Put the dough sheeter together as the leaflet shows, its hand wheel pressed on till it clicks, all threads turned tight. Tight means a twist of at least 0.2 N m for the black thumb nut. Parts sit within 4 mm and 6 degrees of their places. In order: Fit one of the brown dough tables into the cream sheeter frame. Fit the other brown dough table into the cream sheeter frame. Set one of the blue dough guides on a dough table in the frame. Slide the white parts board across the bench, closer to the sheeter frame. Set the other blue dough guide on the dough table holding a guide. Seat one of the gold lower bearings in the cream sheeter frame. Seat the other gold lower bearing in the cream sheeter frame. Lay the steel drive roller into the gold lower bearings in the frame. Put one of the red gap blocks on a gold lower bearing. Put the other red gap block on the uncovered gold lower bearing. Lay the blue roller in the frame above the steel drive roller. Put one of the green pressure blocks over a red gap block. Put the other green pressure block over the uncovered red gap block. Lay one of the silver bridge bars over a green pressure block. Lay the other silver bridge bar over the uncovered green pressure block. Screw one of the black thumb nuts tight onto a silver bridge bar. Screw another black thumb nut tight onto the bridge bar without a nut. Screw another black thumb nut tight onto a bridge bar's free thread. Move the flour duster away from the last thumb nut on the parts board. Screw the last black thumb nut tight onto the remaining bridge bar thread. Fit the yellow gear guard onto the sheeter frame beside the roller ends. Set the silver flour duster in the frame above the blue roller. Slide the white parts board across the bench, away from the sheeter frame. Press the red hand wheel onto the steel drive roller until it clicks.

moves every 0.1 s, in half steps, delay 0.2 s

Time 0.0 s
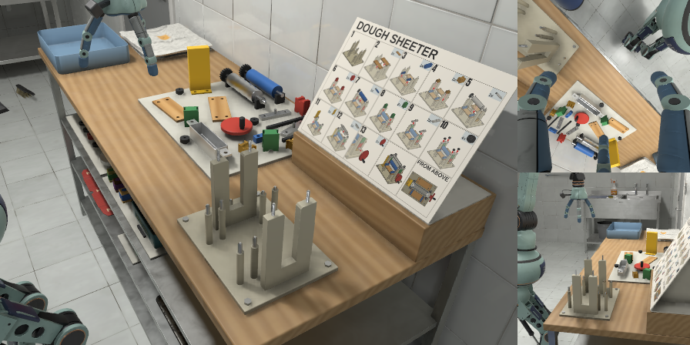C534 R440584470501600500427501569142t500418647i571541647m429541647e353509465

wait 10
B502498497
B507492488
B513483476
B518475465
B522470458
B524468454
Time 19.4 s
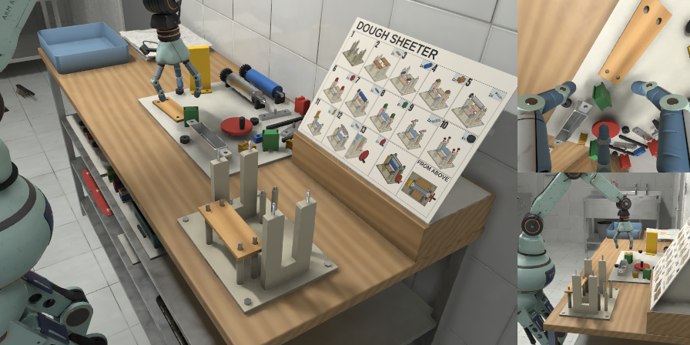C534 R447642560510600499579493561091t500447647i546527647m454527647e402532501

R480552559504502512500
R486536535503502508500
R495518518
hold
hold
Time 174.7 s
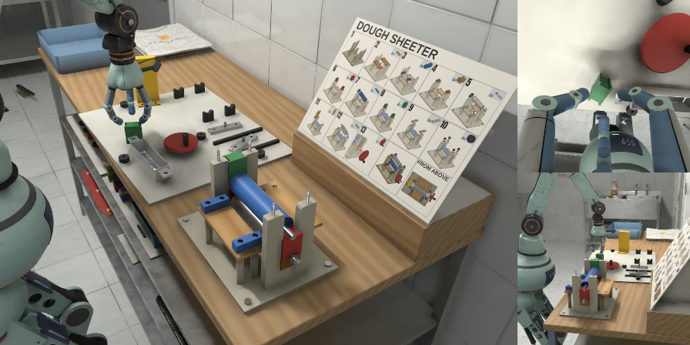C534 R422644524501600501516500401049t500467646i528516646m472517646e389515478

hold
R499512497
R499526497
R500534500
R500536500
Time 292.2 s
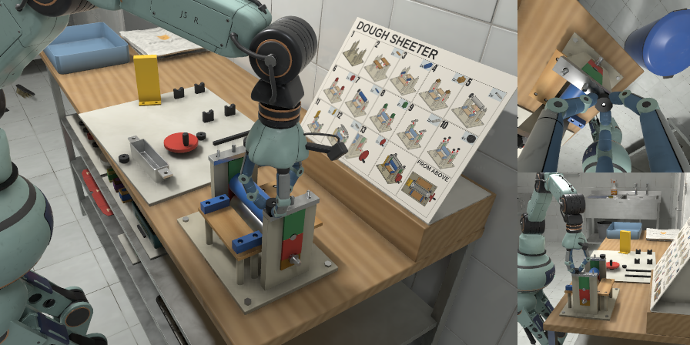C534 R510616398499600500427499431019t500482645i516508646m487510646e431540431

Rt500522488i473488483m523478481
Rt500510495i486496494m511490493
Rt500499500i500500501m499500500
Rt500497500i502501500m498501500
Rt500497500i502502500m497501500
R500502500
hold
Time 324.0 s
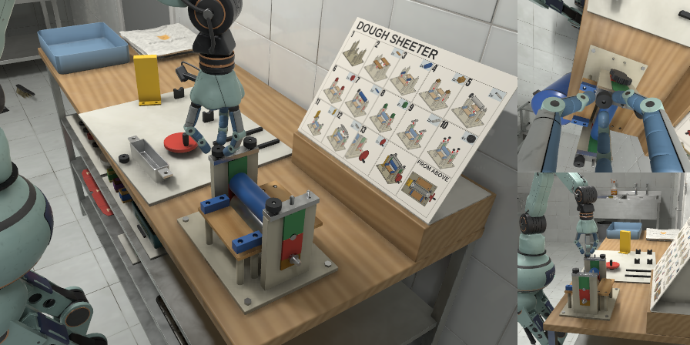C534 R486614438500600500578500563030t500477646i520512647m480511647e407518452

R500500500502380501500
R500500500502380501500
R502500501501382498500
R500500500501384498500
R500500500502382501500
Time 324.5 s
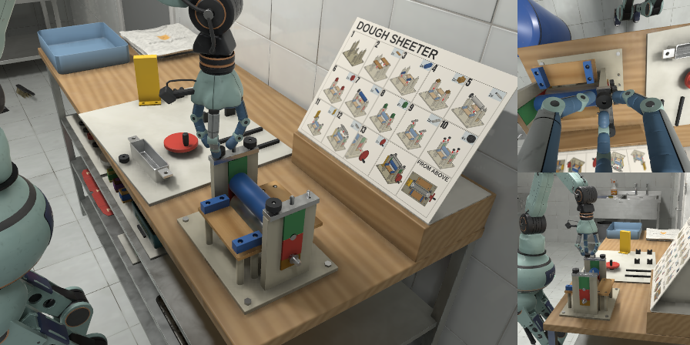C534 R486614438500600500487500599030t500477646i520512647m480511647e407518452

R500506500502382501500
R500516500500386500500t500503500i496498500m503498500
R500514500500422500500t500505500i495497500m504498500
R500506500500468500500m504498500
Rt500505500i499499499m505497500
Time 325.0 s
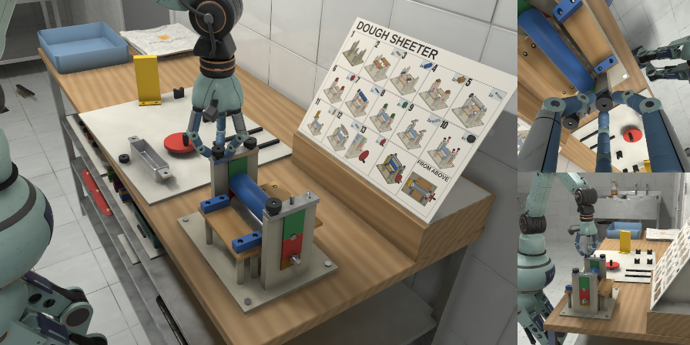C534 R486616438500600500410500544025t500480646i518511647m482510647e408518452

Rt500501499i496497498m503498498
Rt500507496i488493494m511494494
Rt500511494i483490491m515491491
Ri484490492m515492492
R500500500500502500500
R500498500500540500500t500510496
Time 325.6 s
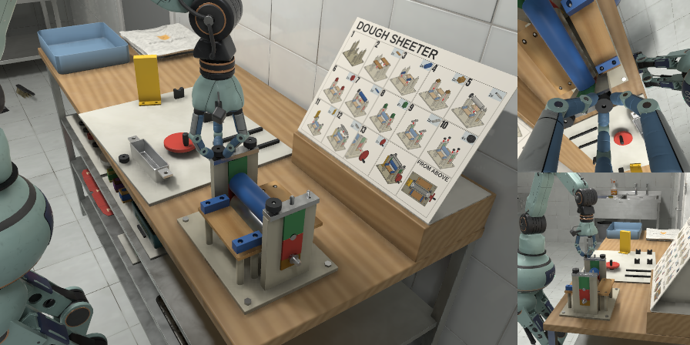C534 R486616438500600500409500542021t500483646i516510647m484509646e408518452

R500498500500588500500
R500500500498612499500t500511495i484491491m515491492
R501500498498618499500t500513494i482490490m516490491
R501500498500620500500t500514493i480489488m518488489
R501500498500618500500t500515493i479488488m519488489
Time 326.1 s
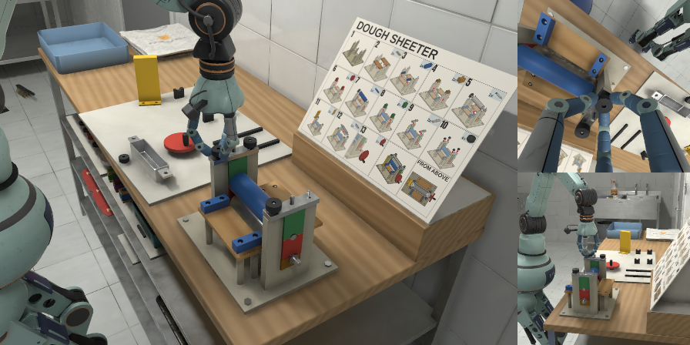C534 R486616438500600500463500593020t500483646i516509647m484510646e407518452

R503500499498618499500
R500500500497618501500i478490487m514485489
R500500500499620502500
R500500500500620500500
R501500498500620500500
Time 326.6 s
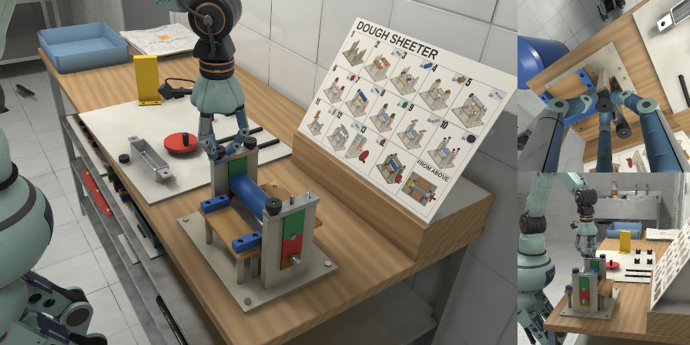C534 R486616438500600500566500575020t500482646i516509646m486510646e407518452

R501500498500618500500
R501500498497618501500
R500500500497618501500
R500500500498618499500
R500500500500620500500t500516492i479490489m516486490
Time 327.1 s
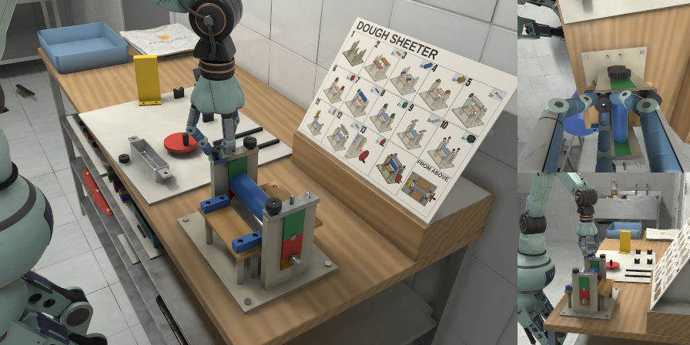C534 R486616438500600500596500473020t500482646i516509646m485509646e408518452

R501500498500620500500i476497489m516485489
R501502498497616501500t500514493i478500491m515485490
R501500498497590501500i479497490m517487489
R499500497500562500500t500515492i480494490m520488488
R497500497500544500500m521489488
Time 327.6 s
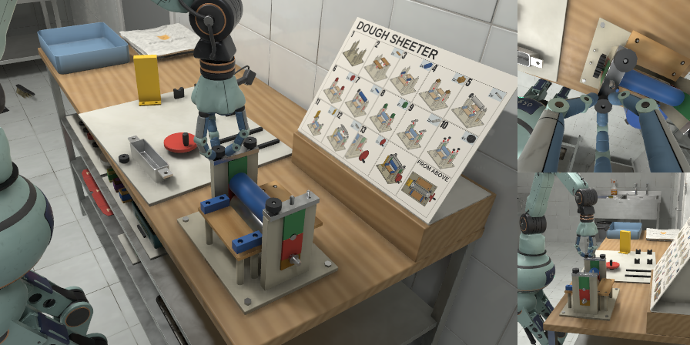C534 R486616438500600500526500403020t500483646i514508646m482507646e408518452

R496500499500540500500i482493490m521490488
R496500499499538502500
R497500497499540502500
R498500499498566499500m522489487
R496500499498596499500
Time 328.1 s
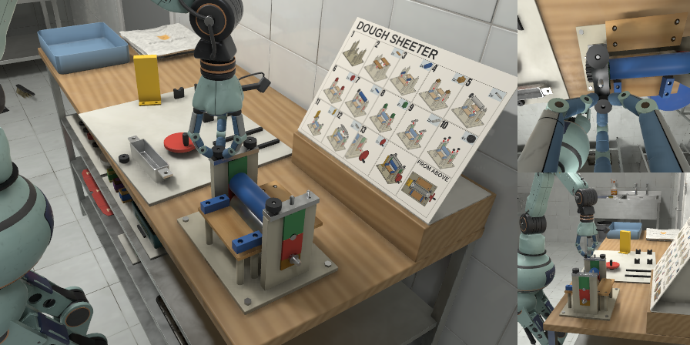C534 R486616438500600500486500401019t500483646i514508646m482507646e408518452

R496500499500614500500
R498500499499618502500
R498500499499620502500
R497500501498614499500
R499500502498580499500
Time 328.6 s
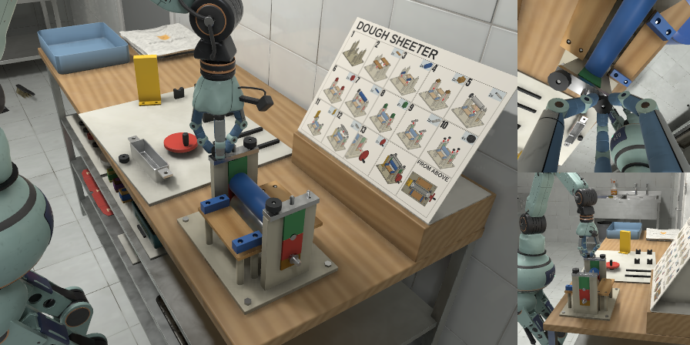C534 R486616438500600500405500470019t500483646i514508646m482508646e408518452

R499500502500532500500
hold
Ri481494491m522489488
Rt500513494i484494493m519491490
Rt500505497i493498497m508496496
Rt500499500i500500499m499500500
Rt500497500i502501500m498501500
Rt500497500i502501500m497501500
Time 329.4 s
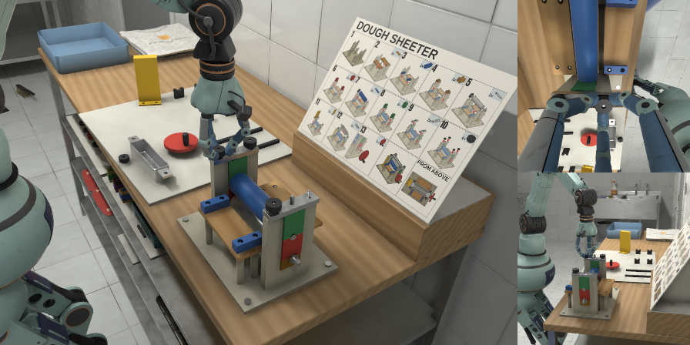C534 R486616438500600500400500494021t500482646i516508646m481509647e407518452

Rm498501500
R500500500500496500500i501501500m499501500
R500492500500460500500
R500484500500414500500
R500488500502388501500t500499500i501501500
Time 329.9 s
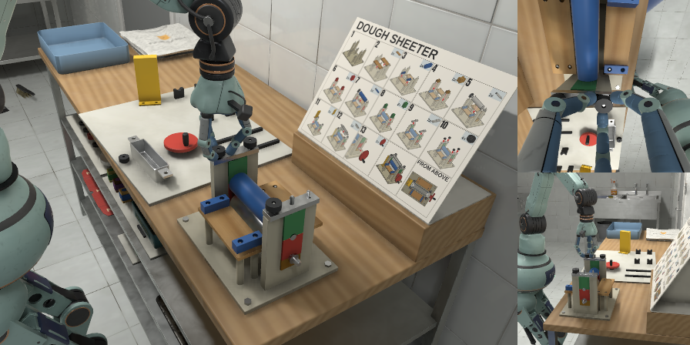C534 R486615438500600500402500482027t500479646i518509646m479510647e407518452

R500496500502382501500m501501500
R500500500503382499500t500498501i501502500
R500498500501382498500i501501500
R500498500500382500500
R500500500500382500500
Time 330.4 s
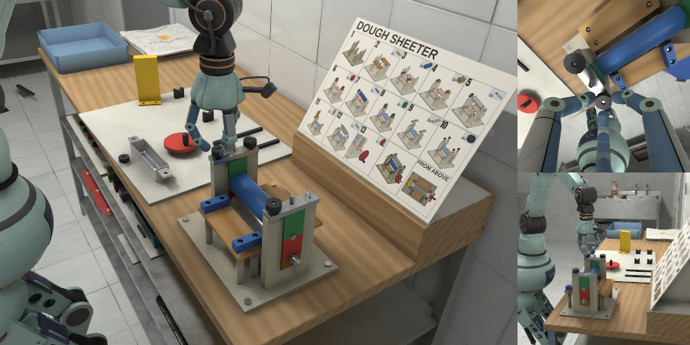C534 R486614438500600500469500405029t500477646i519511646m480511647e407518452

R500502500502382501500
R500500500502380501500
R500500500502382501500
R500500500502382501500
R500500500501382498500
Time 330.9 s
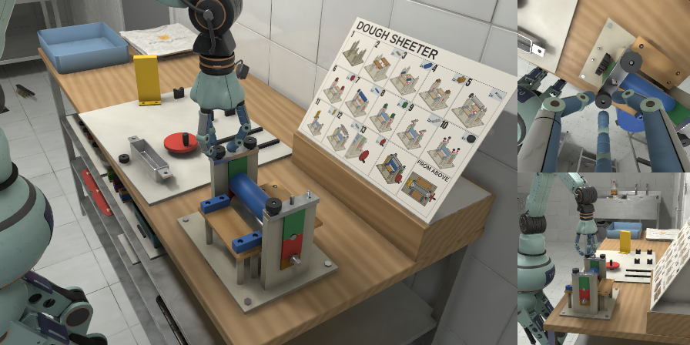C534 R486614438500600500579500438030t500477647i520511646m480511647e407518452

R500500500501382498500
R500500500500382500500
R500500500502382501500
R500500500502380501500
R500500500500382500500
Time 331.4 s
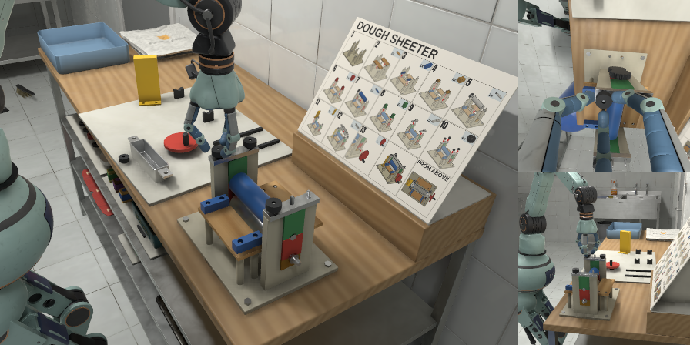C534 R486614438500600500595500532030t500477647i520511646m480511647e407518452

R500506500500384500500
R500514500500384500500t500504500i497499500m503498500
R500514500500422500500t500505500i496498500m505498500
R500506500500468500500t500505500m505498500
Rt500505500i501500500m502499500
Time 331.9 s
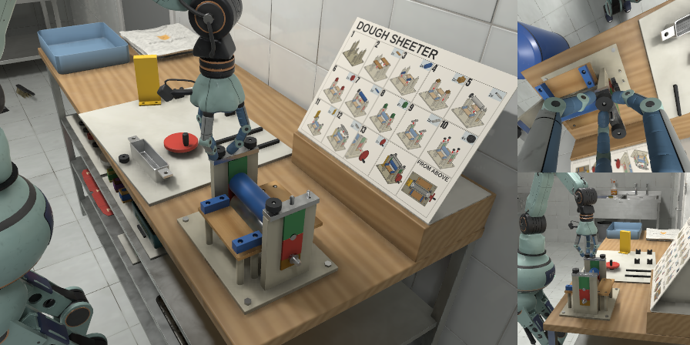C534 R486616438500600500524500597025t500480647i518511646m482510647e407518452

Rt500504498i496497498m505498497
Rt500513493i483490491m517491490
Rt500518490i476486486m524487485
Rt500517491
R500500500500502500500i479487487m522488487
R500500500500536500500
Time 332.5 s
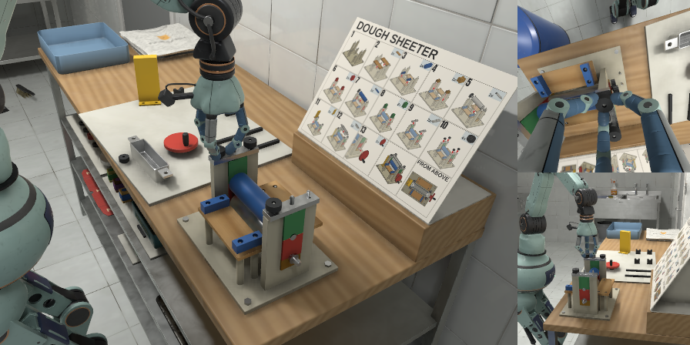C534 R486616438500600500522500598020t500483646i516510646m484509646e407518452

R500500500500582500500
R500500500500606500500
R500500500500610500500t500519490i475486484m524486485
R500500500498612499500t500521488i472485481m526485482
R499500502497610501500t500524486i470484478m529484479
